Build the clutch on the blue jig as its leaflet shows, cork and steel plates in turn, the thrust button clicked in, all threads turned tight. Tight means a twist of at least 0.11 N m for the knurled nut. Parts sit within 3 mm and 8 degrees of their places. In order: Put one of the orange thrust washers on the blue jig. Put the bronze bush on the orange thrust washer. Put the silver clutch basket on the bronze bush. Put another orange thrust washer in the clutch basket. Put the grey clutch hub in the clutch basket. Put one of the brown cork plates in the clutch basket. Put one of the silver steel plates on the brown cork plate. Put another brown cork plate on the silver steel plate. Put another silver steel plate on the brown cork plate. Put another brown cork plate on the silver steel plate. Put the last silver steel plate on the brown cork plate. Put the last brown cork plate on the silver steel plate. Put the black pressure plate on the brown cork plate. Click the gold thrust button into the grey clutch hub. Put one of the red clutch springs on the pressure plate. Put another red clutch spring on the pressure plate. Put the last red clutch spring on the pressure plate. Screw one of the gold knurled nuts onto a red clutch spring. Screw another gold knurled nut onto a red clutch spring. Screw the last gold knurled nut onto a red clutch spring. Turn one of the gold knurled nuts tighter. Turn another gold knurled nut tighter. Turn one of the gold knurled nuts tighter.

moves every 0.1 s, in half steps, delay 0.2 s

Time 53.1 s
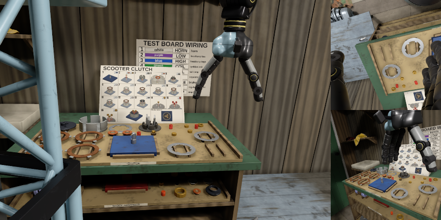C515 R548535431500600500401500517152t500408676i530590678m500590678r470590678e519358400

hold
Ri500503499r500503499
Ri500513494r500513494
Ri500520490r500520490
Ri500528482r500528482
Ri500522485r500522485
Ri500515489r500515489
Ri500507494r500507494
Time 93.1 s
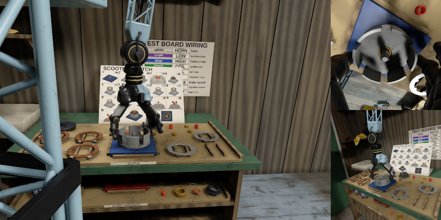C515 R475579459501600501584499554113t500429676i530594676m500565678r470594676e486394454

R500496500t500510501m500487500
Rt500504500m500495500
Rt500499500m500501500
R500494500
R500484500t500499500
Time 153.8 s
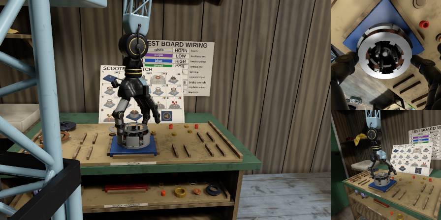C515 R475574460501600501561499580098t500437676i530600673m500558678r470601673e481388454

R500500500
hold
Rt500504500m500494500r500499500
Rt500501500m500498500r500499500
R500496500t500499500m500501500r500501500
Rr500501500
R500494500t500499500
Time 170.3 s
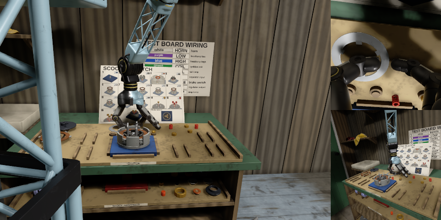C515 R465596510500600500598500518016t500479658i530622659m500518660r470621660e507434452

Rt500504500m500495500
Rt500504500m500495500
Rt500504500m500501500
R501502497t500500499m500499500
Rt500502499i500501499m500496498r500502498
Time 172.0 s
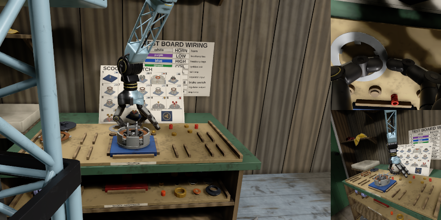C515 R466595510502600500598498518005t500482658i530616664m500511660r470616664e506434453

R500490500
R500486500
R502484499
R499480498
R497474497
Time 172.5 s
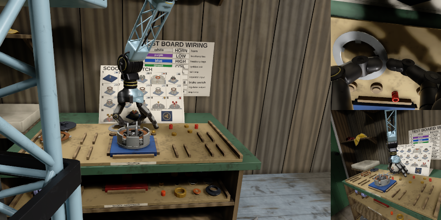C515 R465593510501600500598499518005t500482658i530612667m500510659r470612666e507432452

R484472490498488501500
R467472477498466501500
R446478465499442503500
R433484457501424502500t500504497m500498500
R427492450500414500500
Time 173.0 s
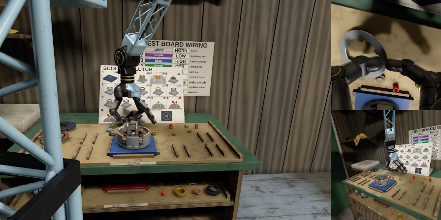C515 R461587507500600500594500533004t500482659i530612667m500509658r470612666e507427452

R426496448498412501500
R424498449496412501500
R427500450498412501500
R428500452498416501500
R433502455498422501500
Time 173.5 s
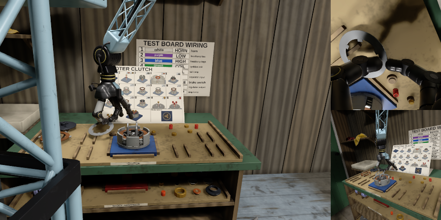C515 R442585495500600499545501589004t500482659i530612667m500509658r470612666e501424455

R446504463498438501500
R467508475498460501500
R480508485498480501500
R491506492498490501500t500505497m500498501
R495502497
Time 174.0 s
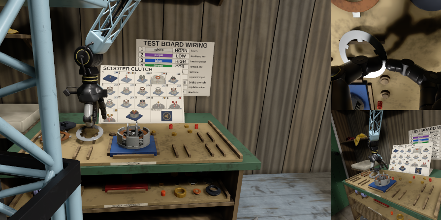C515 R429586486500600499492502600004t500482659i530612667m500509658r470612666e492423460

R497500499500498500500
hold
hold
hold
R501502502496500499500
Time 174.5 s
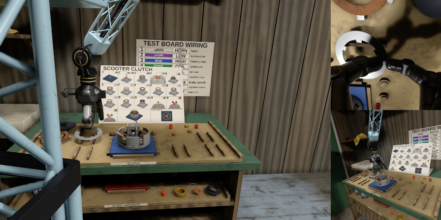C515 R428587485500600498488502599004t500482659i530612667m500510659r470612666e491424460

R500506506487500498500
R500508506485500499500
R499510503
R500510500
R498508501
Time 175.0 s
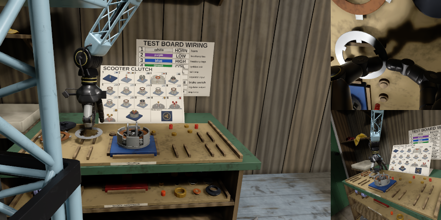C515 R428588486501600491489509599004t500482659i530612667m500510660r470612666e491427461

R498510501
R500510500
R502510499
R500508500
R499508498
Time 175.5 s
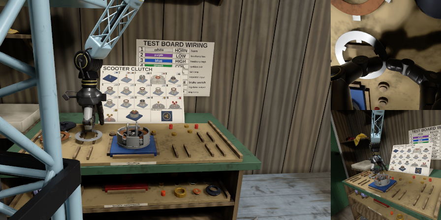C515 R428591486501600491489509599004t500482659i530612667m500510660r470612666e490429461

R500504500
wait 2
Rt500503497m500498499r500499501
R500500500t500501499m500499500r500500501
R500498500t500499500m500501500r500500499
R500496500r500500499
R499494498t500499500m500502500r500501499
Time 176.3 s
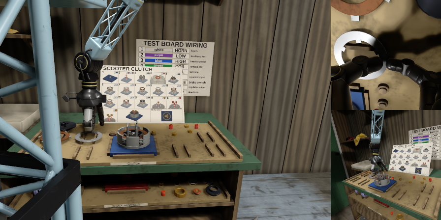C515 R428592486501600492489508599004t500482659i530612667m500510660r470612666e490430461

R499492498t500498500m500502500r500501500
R500490500t500496500m500504500
R500488500t500492500i500504497m500508500r500503498
R501486497t500491499i500508494m500511500r500507495
R500484494t500490500i500510492m500512500r500509493
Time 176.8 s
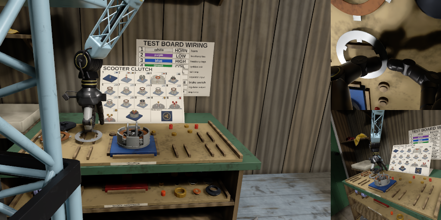C515 R428590486501600491489509599009t500480659i530612667m500512660r470613666e490429461

R501482491502500499500t500490500i500508493m500512500r500508494
R501482491t500489501i500505495m500512500r500505496
R502482487504498501500t500489507i500503497m500512505r500503497
R501480485t500488512m500512510
R503478482504500501500t500488516m500508512r500501499
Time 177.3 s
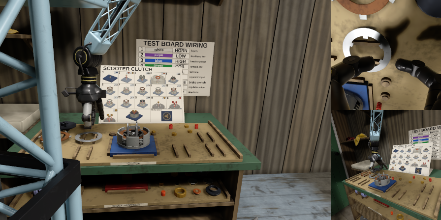C515 R428586484501600492489508599038t500467658i530622659m500529660r470623658e491425460

R502480480t500488512m500506511
R503482478504500501500t500488507i500501500m500511509
R504482480t500489502m500513505
R504486480504500501500t500489500m500514503
R503488482t500489500m500513501
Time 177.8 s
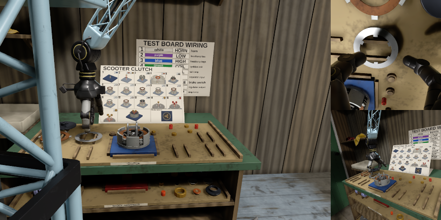C515 R428581480501600496488504599072t500449676i530625657m500544675r470624657e492418459

R503490484502500499500t500489499m500512500
R501490485502500499500m500509500
R500496487
R501502489t500498500
R500506494
